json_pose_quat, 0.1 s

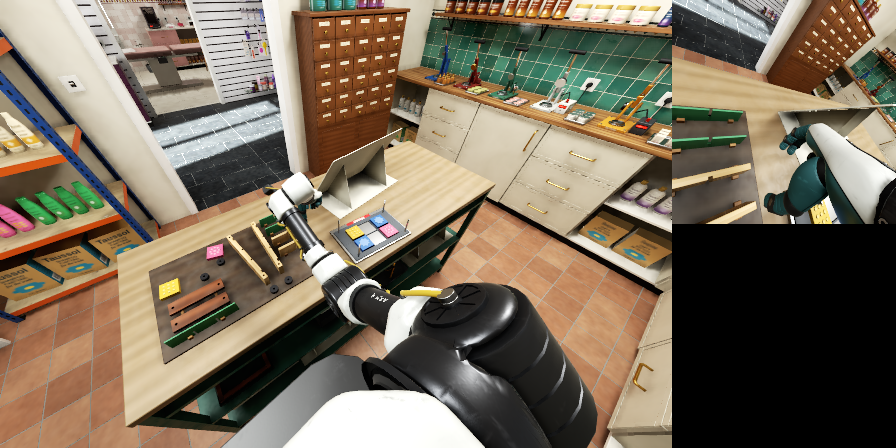R 590 -367 117, 0 -1 -100, 70 -71 0, 65, tips 15 6 124, 24 86 125, 6 87 125, -10 40 66, -21 39 60. Base. Head -40 46. Camera 56 -56 693, 53 -45 -72, -64 -77 0
{"arm": {"position": [0.590, -0.367, 0.117], "rotation": [0.002, 0.925, 0.379, -0.003], "gripper": 0.065, "thumb": [0.015, 0.006, 0.124], "index": [0.024, 0.086, 0.125], "middle": [0.006, 0.087, 0.125], "ring": [-0.010, 0.040, 0.066], "little": [-0.021, 0.039, 0.060]}, "base": [0.000, 0.000, 0.000], "head": [-0.698, 0.799]}

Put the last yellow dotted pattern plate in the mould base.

{"arm": {"position": [0.619, -0.317, 0.118], "rotation": [-0.001, 0.887, 0.462, 0.001], "thumb": [0.015, 0.007, 0.124], "index": [0.024, 0.087, 0.125]}}
